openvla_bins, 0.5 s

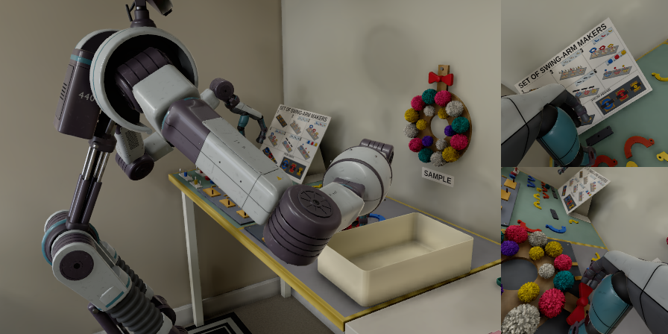R 333 151 1401, 4 96 29, 21 -29 93, 78, tips 21 7 153, 34 106 154, 9 106 154. L 8 -113 1978, 4 95 29, -89 17 -42, 49, tips 21 -23 153, 33 -93 155, 9 -93 154. Base. Camera 620, -5 -96 -29

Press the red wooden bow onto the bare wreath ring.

129 136 130 128 128 128 136 128 128 128 128 128 128 128 128 128 128 128 128 128 128 128 106 128 128 128 128 128 128 128 128 128 128 128 128
